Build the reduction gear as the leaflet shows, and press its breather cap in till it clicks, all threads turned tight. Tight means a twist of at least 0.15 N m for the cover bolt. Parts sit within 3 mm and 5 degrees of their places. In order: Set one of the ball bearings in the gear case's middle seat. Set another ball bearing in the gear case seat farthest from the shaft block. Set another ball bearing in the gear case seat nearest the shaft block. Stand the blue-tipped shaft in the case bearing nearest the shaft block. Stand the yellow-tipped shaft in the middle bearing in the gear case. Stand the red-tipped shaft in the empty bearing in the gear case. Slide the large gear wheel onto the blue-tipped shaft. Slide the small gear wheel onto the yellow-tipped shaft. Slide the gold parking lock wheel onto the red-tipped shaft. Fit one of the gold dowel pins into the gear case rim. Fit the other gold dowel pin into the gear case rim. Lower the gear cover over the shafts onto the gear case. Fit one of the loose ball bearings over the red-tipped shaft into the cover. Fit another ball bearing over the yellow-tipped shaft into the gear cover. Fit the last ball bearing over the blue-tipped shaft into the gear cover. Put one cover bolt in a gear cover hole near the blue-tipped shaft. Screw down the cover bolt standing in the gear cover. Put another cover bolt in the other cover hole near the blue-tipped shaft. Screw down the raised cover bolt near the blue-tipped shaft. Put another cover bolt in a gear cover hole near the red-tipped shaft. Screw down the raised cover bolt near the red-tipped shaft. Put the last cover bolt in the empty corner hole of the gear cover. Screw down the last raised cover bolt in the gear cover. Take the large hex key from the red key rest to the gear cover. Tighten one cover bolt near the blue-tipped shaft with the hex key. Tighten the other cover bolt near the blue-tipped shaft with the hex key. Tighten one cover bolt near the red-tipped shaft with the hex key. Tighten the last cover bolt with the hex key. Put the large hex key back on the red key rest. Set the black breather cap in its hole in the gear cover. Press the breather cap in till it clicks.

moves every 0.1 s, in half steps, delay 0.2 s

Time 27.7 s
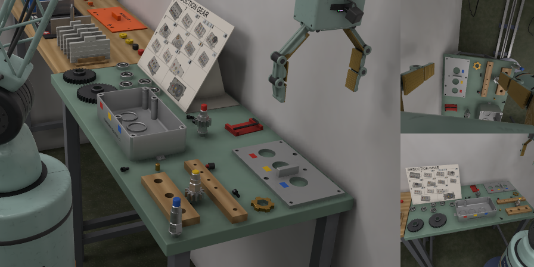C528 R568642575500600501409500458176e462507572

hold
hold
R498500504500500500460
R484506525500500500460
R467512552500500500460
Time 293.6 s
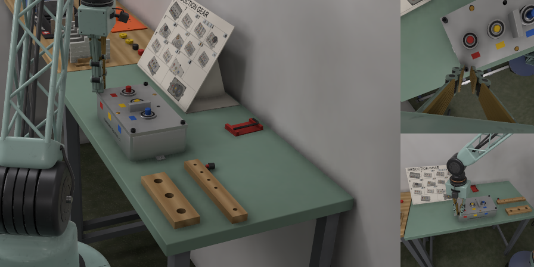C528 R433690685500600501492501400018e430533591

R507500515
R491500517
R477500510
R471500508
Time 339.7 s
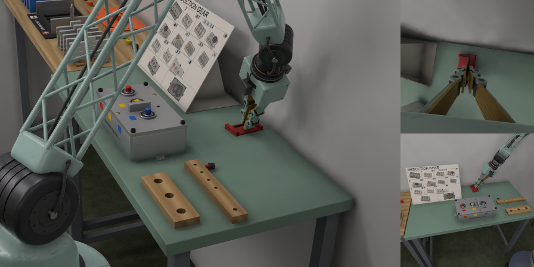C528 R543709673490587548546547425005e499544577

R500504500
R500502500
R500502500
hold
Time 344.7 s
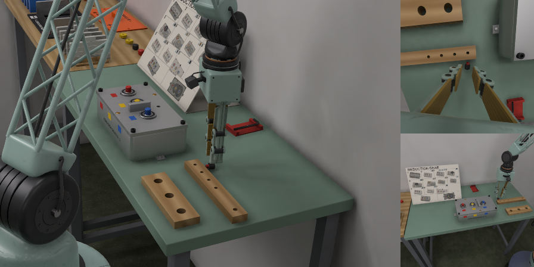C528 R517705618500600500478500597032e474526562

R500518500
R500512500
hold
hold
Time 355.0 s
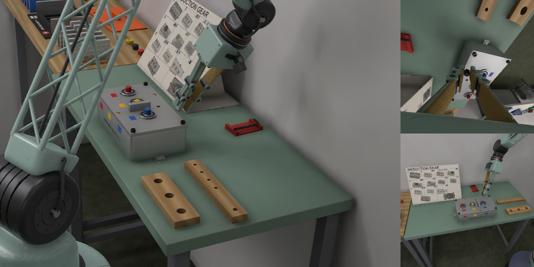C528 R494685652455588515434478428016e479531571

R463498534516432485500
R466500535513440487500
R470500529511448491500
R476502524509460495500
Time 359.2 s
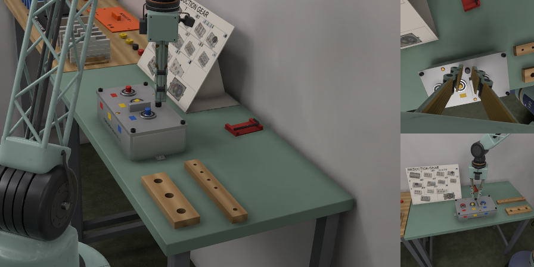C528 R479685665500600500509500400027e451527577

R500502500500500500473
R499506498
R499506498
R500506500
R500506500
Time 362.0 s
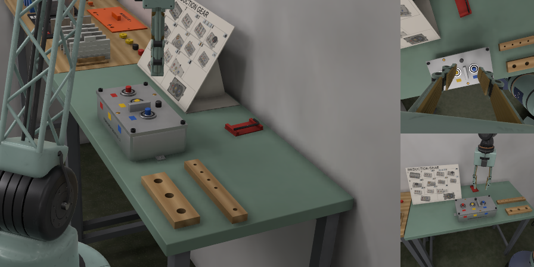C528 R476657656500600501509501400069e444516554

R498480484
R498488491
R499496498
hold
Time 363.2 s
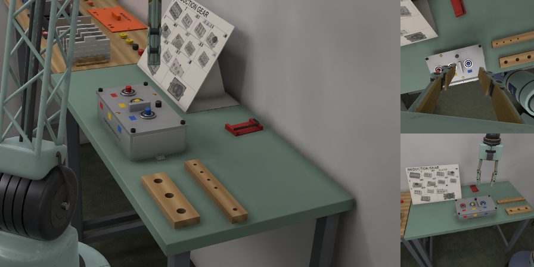C528 R474650651500600500509500400069e443514549

hold
hold
hold
hold
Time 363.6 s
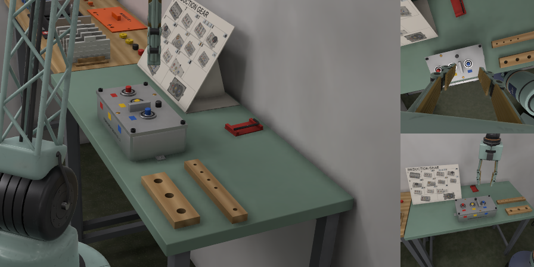C528 R474650651500600500509500400069e443514549

done
